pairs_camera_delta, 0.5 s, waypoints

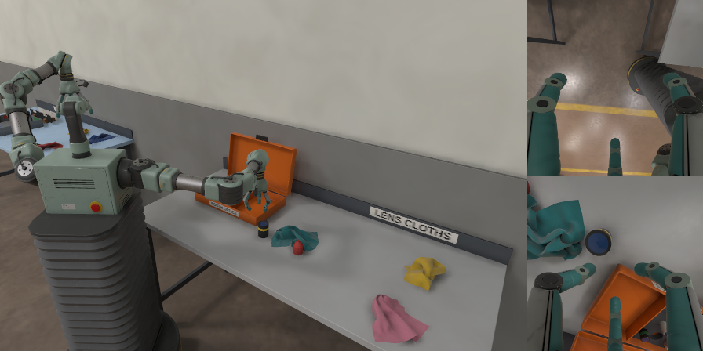R -27 142 1636, -1 90 43, -80 -27 54, 64, tips 0 -40 147, 35 20 147, -35 20 147. L -935 -320 1743, -1 90 43, 100 1 -1, 142, tips 0 82 147, 71 -41 147, -71 -41 147. Base. Camera 966, 1 -90 -43

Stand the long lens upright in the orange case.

R: position x=+24 y=+48 z=-30 rotation rx=-0.2 ry=-0.1 rz=-0.2 grip=-1 thumb thumb_x=+0 thumb_y=+0 thumb_z=+0 index index_x=+1 index_y=+1 index_z=+0 middle middle_x=+0 middle_y=+0 middle_z=+0 | L: position x=+0 y=+0 z=+0 rotation rx=+0.1 ry=+0.0 rz=+0.0 | base forward=+0 left=+0 turn_left=+0.0
